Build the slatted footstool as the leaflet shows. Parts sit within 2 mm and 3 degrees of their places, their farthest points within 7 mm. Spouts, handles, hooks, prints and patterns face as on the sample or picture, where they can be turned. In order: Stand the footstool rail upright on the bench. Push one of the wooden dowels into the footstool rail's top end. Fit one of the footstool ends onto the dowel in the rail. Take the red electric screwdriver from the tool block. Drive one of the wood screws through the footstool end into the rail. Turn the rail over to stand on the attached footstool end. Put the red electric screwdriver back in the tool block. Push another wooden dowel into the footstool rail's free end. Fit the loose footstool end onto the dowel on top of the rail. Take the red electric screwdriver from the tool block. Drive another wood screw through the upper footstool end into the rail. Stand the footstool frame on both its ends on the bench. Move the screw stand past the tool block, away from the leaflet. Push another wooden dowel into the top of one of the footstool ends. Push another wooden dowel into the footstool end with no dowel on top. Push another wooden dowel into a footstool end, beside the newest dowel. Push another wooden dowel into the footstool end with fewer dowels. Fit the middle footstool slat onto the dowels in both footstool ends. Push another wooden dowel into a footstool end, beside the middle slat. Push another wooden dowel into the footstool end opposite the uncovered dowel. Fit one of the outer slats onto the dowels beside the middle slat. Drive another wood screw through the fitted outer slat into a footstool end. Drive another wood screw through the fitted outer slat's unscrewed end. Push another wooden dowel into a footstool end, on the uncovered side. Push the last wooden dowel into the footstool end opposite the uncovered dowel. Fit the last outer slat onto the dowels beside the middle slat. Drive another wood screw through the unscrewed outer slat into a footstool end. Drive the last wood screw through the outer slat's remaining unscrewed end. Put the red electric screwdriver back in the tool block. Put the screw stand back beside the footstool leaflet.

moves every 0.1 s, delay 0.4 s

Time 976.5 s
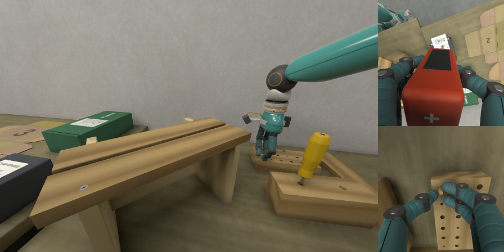C522 R562562344500600500521500598004t500488645i512510647m488510647e593476281 L389465291503600496416505554034t500524643i512472647m488472646e369439228 E500522

Rt500511494i500490495m500493496
Ri500490495
Rt500509496
Rt500504499i500493497m500500501
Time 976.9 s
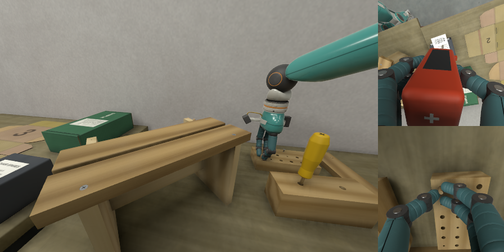C522 R562562344500600500521500598000t500490646i512508647m488505646e593476281 L389465291503600496416505554034t500524643i512472647m488472646e369439228 E500522

Rt500502500i500494498m500501501
Rt500503499
hold
hold
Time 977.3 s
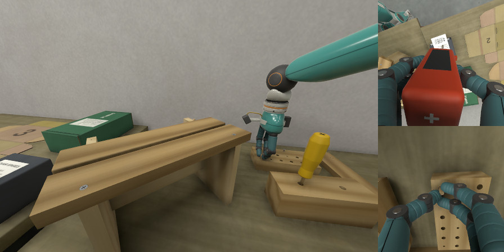C522 R562562344500600500521500598000t500492644i512508647m488501644e593476281 L389465291503600496416505554034t500524643i512472647m488472646e369439228 E500522

hold
hold
hold
hold
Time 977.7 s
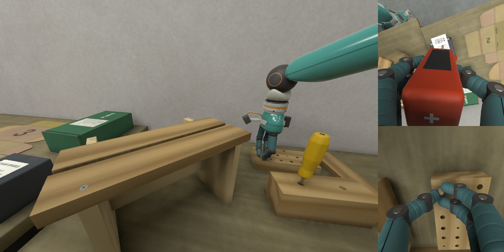C522 R562562344500600500521500598000t500491645i512508647m488502645e593476281 L389465291503600496416505554034t500524643i512472647m488472646e369439228 E500522

hold
hold
R500496500
R500491500
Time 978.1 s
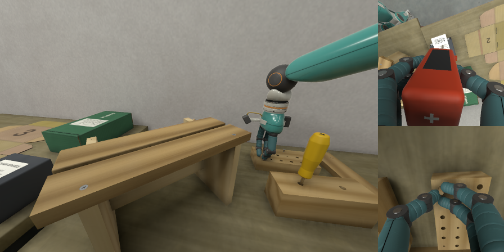C522 R562562344500600500521500598000t500491645i512508647m488502645e593476281 L389465291503600496416505554034t500524643i512472647m488472646e369439228 E500522

R500483500e502486500
R498477499
R490468497
R482463493
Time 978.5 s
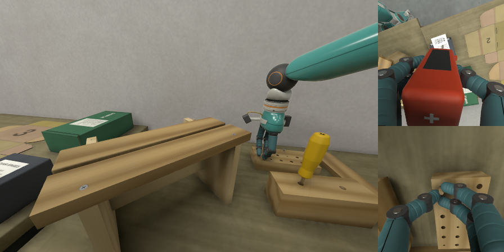C522 R562561344500600500521500598000t500491645i512508647m488502645e593475281 L389465291503600496416505554034t500524643i512472647m488472646e369439228 E500522

R473460491
R468461489501500500500
R465461488e492475501
R464460488e488474502
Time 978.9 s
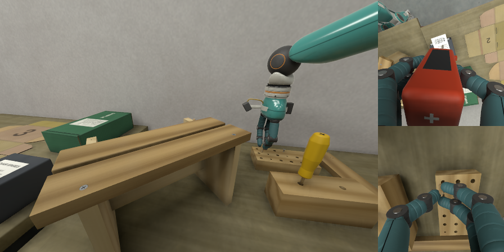C522 R559549343500600500521500598000t500491645i512508647m488502645e594469280 L389465291503600496416505554034t500524643i512472647m488472646e369439228 E500522

R464461488500500500500
R465462488
R464461488
R462465487501500500500
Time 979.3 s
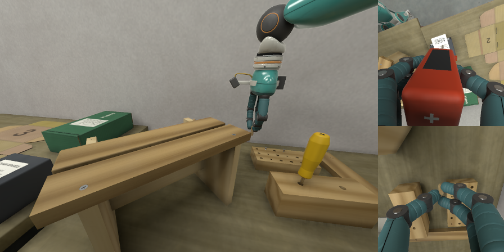C522 R545532338500600501521499598000t500491645i512508647m488502645e593458280 L389465291503600496416505554034t500524643i512472647m488472646e369439228 E500522

R457473485e476483502
R453483484e471487504
R451492483e468493505
R450499483500500501500e467498505
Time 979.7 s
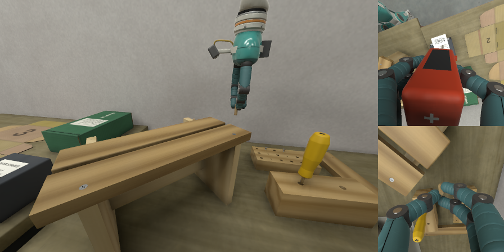C522 R529515332500600502521498598000t500491645i512508647m488502645e586449281 L389465291503600496416505554034t500524643i512472647m488472646e369439228 E500522

R449498483501500501500
R449500483501500501500
R448502482
R448503483501500500500
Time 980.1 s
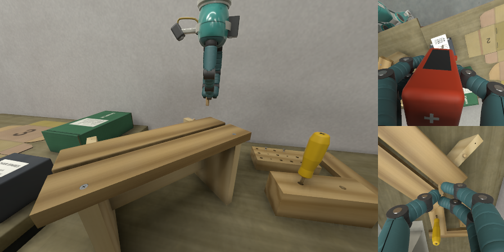C522 R509509325500600502521498598000t500491645i512508647m488502645e574443283 L389465291503600496416505554034t500524643i512472647m488472646e369439228 E500522

R450506483501500500500e456501496
R450509483
R450511483502500501500
R452513484
